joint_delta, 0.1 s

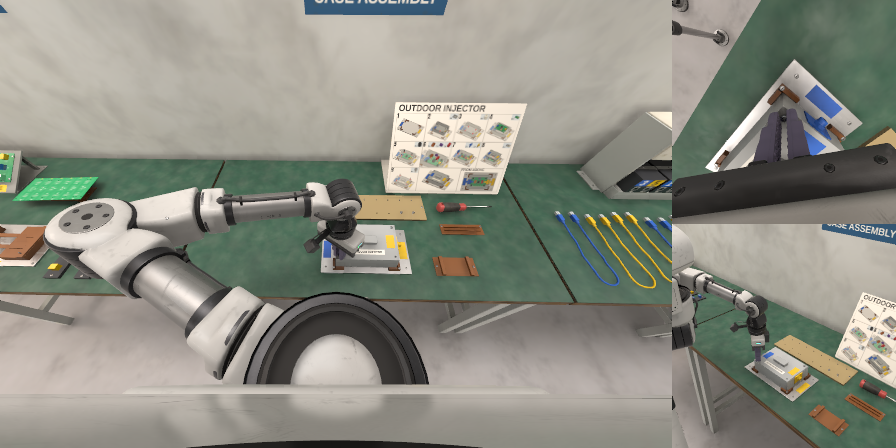R joints -68 96 99 143 -87 -80 143, 533 -10 72, -1 1 -100, 61 79 0, 9. Torso joints 650. Base. Head 0 55. Camera 242 0 631, 57 0 -82, 0 -100 0

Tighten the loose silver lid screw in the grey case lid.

R498495498500501496426505 E500500
